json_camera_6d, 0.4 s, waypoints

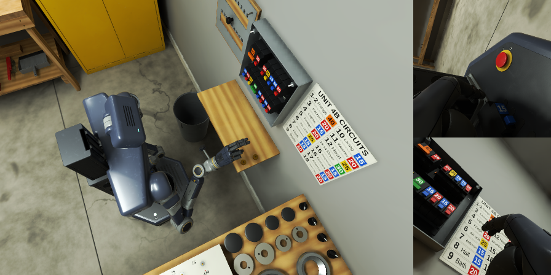R 170 41 1063, 94 -28 17, 4 -42 -91, 96, tips 15 -13 123, 23 106 124, 6 107 125, -10 40 66, -22 39 60. L -418 267 1710, 8 73 68, 97 -22 13, 83, tips 15 3 124, 24 -95 127, 6 -96 125, -10 -40 66, -21 -39 60. Base. Camera 1989, 3 -39 -92
{"right": {"position": [0.170, 0.041, 1.063], "rotation": [-0.328, -0.864, 0.381, 0.039, -0.415, -0.909], "gripper": 0.096, "thumb": [0.015, -0.013, 0.123], "index": [0.023, 0.106, 0.124], "middle": [0.006, 0.107, 0.125], "ring": [-0.010, 0.040, 0.066], "little": [-0.022, 0.039, 0.060]}, "left": {"position": [-0.418, 0.267, 1.710], "rotation": [-0.246, -0.645, 0.723, 0.966, -0.225, 0.128], "gripper": 0.083, "thumb": [0.015, 0.003, 0.124], "index": [0.024, -0.095, 0.127], "middle": [0.006, -0.096, 0.125], "ring": [-0.010, -0.040, 0.066], "little": [-0.021, -0.039, 0.060]}, "base": [0.000, 0.000, 0.000]}

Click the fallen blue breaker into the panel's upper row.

{"right": {"position": [0.170, 0.041, 1.062], "rotation": [-0.336, -0.861, 0.381, 0.038, -0.416, -0.908], "gripper": 0.096, "thumb": [0.015, -0.013, 0.122], "index": [0.024, 0.105, 0.125], "middle": [0.007, 0.107, 0.125], "ring": [-0.010, 0.040, 0.066], "little": [-0.022, 0.039, 0.060]}, "left": {"position": [-0.418, 0.267, 1.710], "rotation": [-0.246, -0.645, 0.724, 0.966, -0.225, 0.128], "gripper": 0.079, "thumb": [0.015, 0.003, 0.124], "index": [0.023, -0.096, 0.126], "middle": [0.006, -0.096, 0.125], "ring": [-0.010, -0.040, 0.066], "little": [-0.021, -0.039, 0.059]}, "base": [0.000, 0.000, 0.000]}
